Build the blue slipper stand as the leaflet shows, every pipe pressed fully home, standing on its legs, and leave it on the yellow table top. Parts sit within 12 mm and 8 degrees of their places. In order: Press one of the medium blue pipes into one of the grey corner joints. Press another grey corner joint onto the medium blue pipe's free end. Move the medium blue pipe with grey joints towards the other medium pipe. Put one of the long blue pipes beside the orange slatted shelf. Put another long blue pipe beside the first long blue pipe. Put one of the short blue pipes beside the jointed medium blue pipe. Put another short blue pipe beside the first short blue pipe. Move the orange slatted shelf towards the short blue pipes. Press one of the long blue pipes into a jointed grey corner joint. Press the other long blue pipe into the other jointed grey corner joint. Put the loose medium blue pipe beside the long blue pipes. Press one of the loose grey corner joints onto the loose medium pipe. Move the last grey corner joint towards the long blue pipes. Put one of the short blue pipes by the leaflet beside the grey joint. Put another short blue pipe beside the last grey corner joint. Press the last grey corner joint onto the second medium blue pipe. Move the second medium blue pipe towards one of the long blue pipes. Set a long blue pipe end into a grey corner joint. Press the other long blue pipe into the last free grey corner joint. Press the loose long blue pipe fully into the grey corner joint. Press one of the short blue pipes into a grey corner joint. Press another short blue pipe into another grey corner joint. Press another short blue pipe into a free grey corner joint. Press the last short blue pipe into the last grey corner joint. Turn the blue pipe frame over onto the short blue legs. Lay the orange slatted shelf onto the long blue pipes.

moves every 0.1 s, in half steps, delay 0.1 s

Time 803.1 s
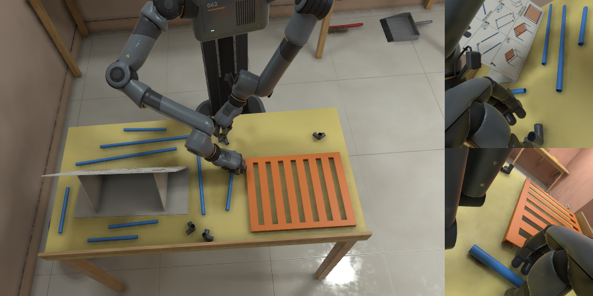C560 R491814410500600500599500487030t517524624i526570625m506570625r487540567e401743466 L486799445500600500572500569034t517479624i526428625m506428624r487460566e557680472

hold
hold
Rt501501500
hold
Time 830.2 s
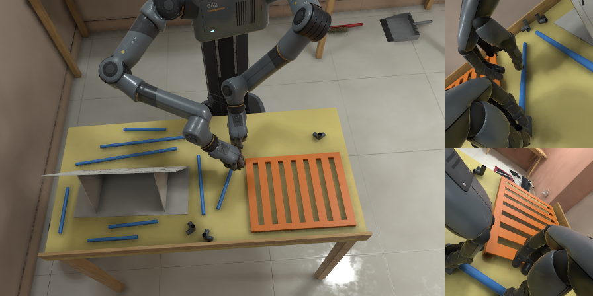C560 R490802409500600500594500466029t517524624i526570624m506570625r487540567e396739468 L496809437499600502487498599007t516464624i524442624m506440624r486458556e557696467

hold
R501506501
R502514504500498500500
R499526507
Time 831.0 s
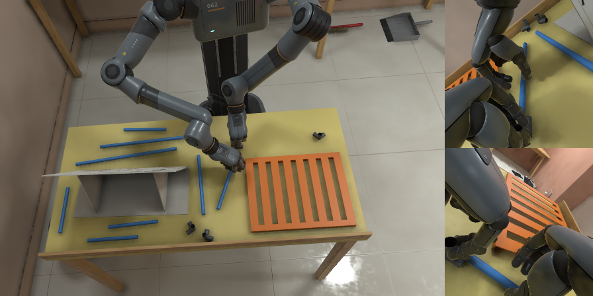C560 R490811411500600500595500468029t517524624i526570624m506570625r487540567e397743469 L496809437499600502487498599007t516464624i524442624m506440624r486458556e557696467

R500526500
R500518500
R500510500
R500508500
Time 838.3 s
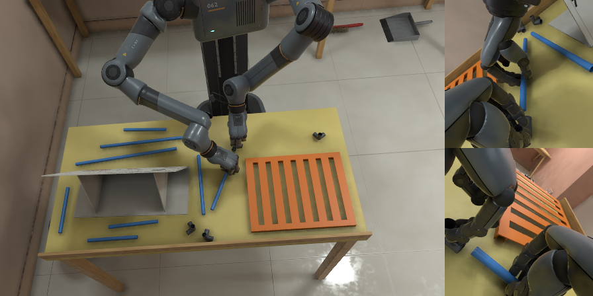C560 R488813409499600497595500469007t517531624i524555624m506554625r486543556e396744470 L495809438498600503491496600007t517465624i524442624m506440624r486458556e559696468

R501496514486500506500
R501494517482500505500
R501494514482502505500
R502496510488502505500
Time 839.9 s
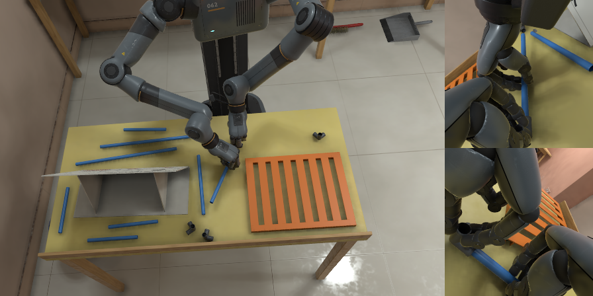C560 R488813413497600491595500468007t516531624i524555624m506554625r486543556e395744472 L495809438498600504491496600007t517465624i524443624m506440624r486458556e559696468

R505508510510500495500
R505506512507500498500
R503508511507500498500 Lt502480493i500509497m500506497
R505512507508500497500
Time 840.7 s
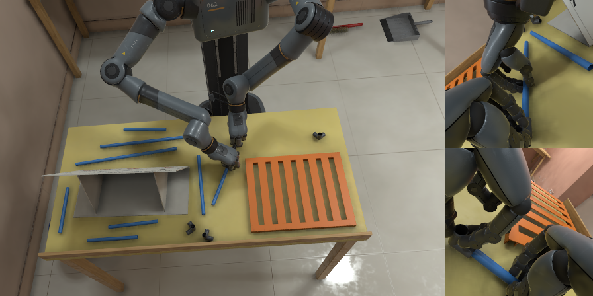C560 R489814414500600499595500468007t516531624i524554624m506554625r486543556e395744471 L495809438498600504491496600007t517467624i524444624m506441623r486458556e559696467

hold
R502510504
R500510497 Lm500505498
R497508489499500501500
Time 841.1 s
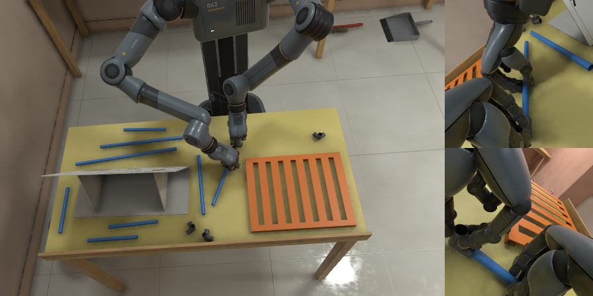C560 R489814414500600499595500468007t516531624i524554624m506554625r486543556e396743471 L495809438498600504491496600007t516467624i524444624m506441623r486458556e559696468

R493506483
R490504481497500500500
R492502482496500502500
hold
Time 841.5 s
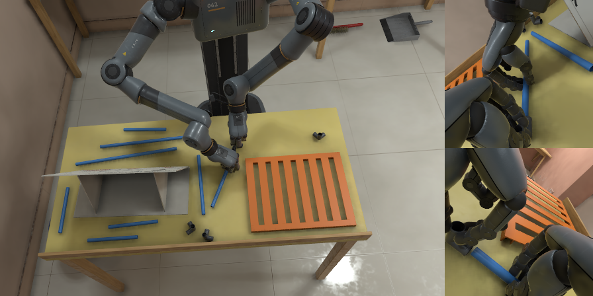C560 R488814411499600498595500468006t517531624i524554624m506554625r486543556e396743470 L496809438498600503491496600007t516466624i524444624m506440624r486458556e559696468

hold
hold
hold
hold
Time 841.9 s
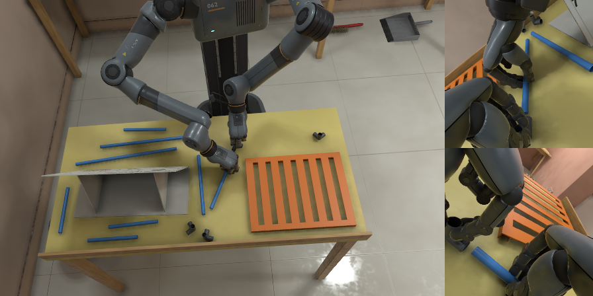C560 R487814410499600497595500468006t517531624i524554624m506554625r486543556e396743470 L495809438498600503491496600007t516466624i524443624m506440624r486458556e559696468

hold
hold
hold
hold
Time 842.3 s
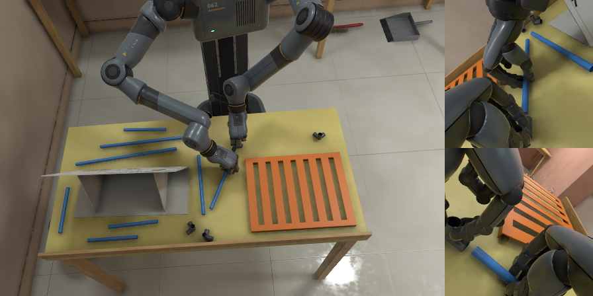C560 R487814410499600497595500468006t517531624i524555624m506554625r486543556e396743470 L495809438498600503491496600007t516466624i524443624m506440624r486458556e559696467

hold
hold
hold
hold
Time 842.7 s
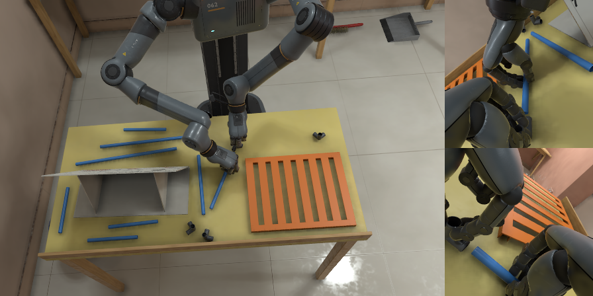C560 R487814410499600497595500468006t517531624i524555624m506554625r486543556e396743470 L495809438498600503491496600007t516466624i524443624m506440624r486458556e559696467

hold
hold
hold
hold
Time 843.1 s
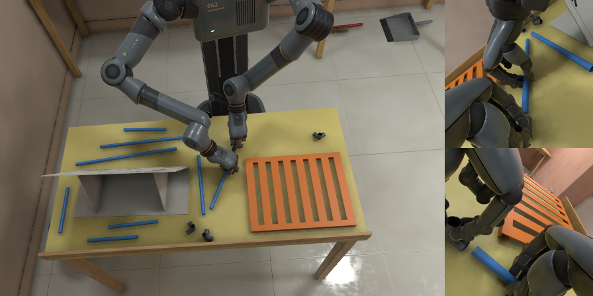C560 R487814410499600497595500468006t517531624i524555624m506554625r486543556e396743470 L495809438498600503491496600007t516466624i524443624m506440624r486458556e559696467

hold
R500500503496500502500
R500498506492498503500
R503494511485496505500
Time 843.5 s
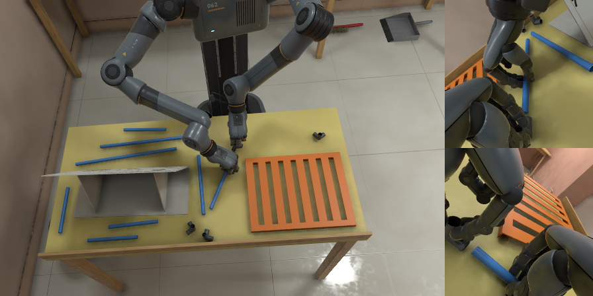C560 R487814411498600495595501468006t517531624i524555624m506554625r486543556e396743470 L495809438498600503491496600007t516466624i524443624m506440624r486458556e559696467

R504492514481496507500
R503492511483496507500
R503494508489498503500
R503498505493498502500
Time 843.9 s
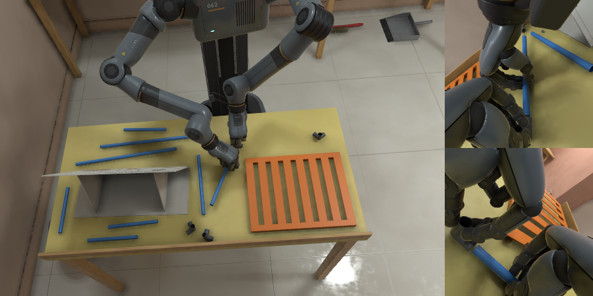C560 R488812413494598483596501471006t517531624i524555624m506554625r486543556e394745473 L495809438498600503491496600007t516466624i524443624m506440624r486458556e559696467

R503500505
R502502504
R502500504 Lt504480493
hold
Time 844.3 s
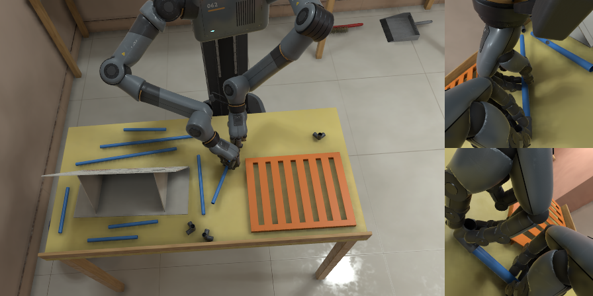C560 R488812414493598481596501471006t517531624i524555624m506554625r486543556e394745473 L495809438498600503491496600007t516466624i524443624m506440624r486458556e559696467

R500498503
R500498503503500500500
R501500501504500498500
R500508500512500495500
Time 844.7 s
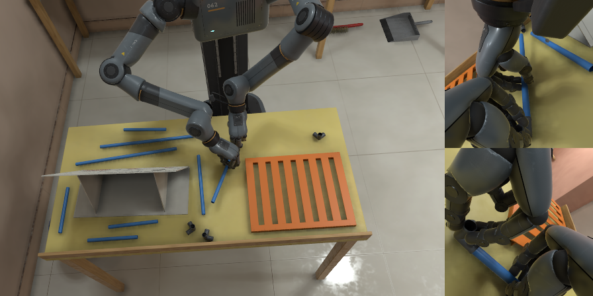C560 R488812414494598482596501471006t516531624i524554624m506554625r486543556e394745473 L495809438498600503491496600007t517466624i524443624m506440624r486458556e559696467

R500514500519500493500
R501514501519500493500
R503510505514500494500
R506506511510500495500
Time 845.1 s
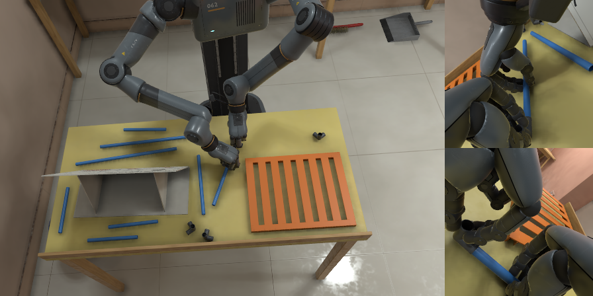C560 R488814414498600494596500471007t516531624i524554624m506554625r486543556e395743471 L495809438498600504491496600007t517466624i524444624m506441623r486458556e559696468

R506508514507500498500
R506512511507500498500
R505516510508500497500
Ri499491497
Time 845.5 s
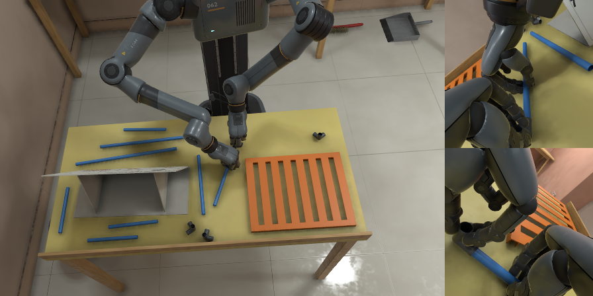C560 R488814415499600498596500471007t515531624i524554624m506554625r486543556e395743470 L495808438498600504491496600007t517466624i524444624m506441623r486458556e559696467

hold
hold
hold
Lt502480493m500505499
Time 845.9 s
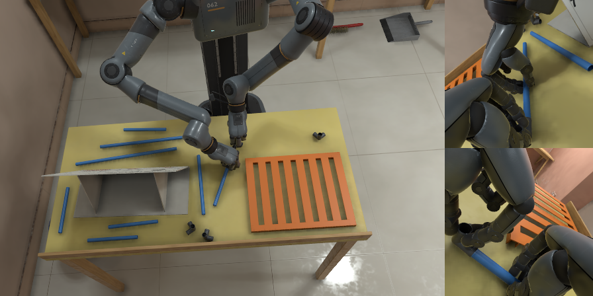C560 R488814415500600499596500471007t515531624i524554624m506554625r486543556e395743470 L495808438498600504491496600007t517466624i524444624m506441623r486458556e559696467

R503516508
R502516504
R500514497
R497512489500500500500t506524492
R493510483497500500500
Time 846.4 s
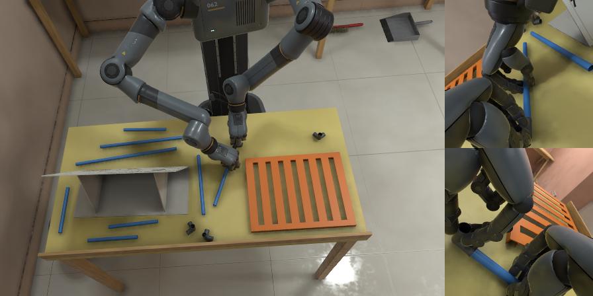C560 R488814414500600499596500471007t516531624i524554624m506554625r486543556e396743470 L495808438498600504491496600007t516466624i524444624m506441624r486458556e559696468

R492508479496500502500
R490508481
hold
R497506497
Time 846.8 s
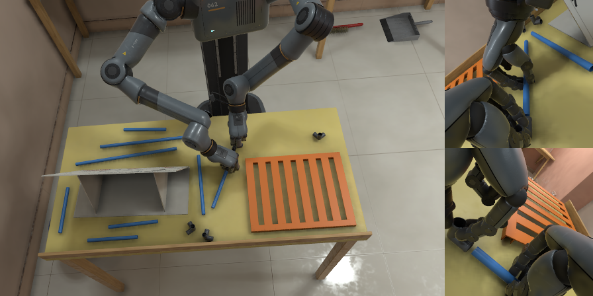C560 R487814411499600497596500472006t517531624i524555624m506554625r486543556e396742469 L496809438498600503491496600007t516466624i524443624m506440624r486458556e559696468

hold
hold
hold
hold
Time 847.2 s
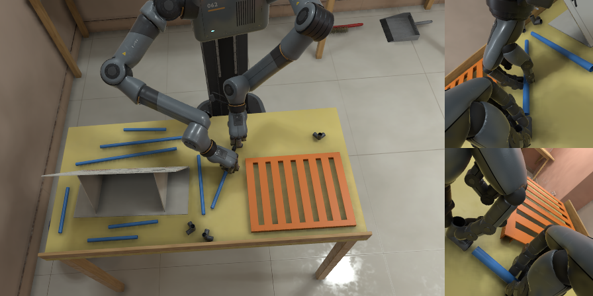C560 R487814411499600497596500471006t517531624i524555624m506554625r486543556e396742469 L495809438498600503491496600007t516466624i524443624m506440624r486458556e559696468

hold
Rt503523492i499490496
hold
hold
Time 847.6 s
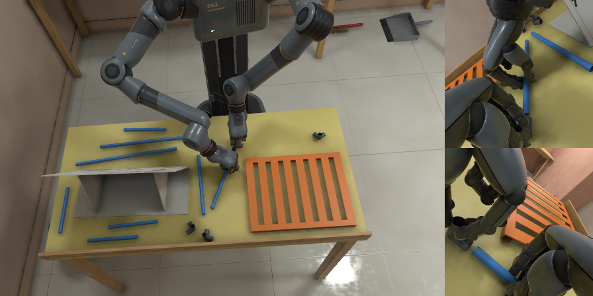C560 R487814411499600497596500471006t517531624i524555624m506554625r486543556e396742469 L495809438498600503491496600007t516466624i524443624m506440624r486458556e559696467

hold
hold
hold
hold
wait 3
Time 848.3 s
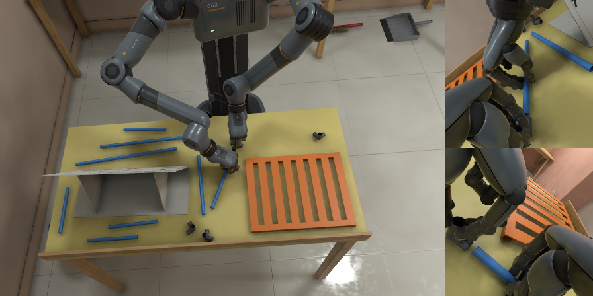C560 R487814411499600497596500471006t517531624i524555624m506554625r486543556e396742469 L495809438498600503491496600007t516466624i524443624m506440624r486458556e559696467

hold
hold
hold
R497504500495500503500
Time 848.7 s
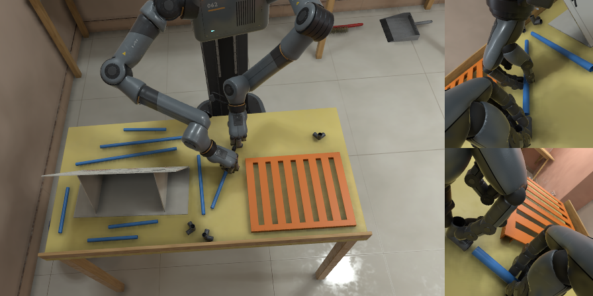C560 R487814411499600497596500471006t517531624i524555624m506554625r486543556e396742469 L495809438498600503491496600007t516466624i524443624m506440624r486458556e559696468

R499500501490500505500
R499494504485498505500
R500488508481498507500
R500488508483498507500
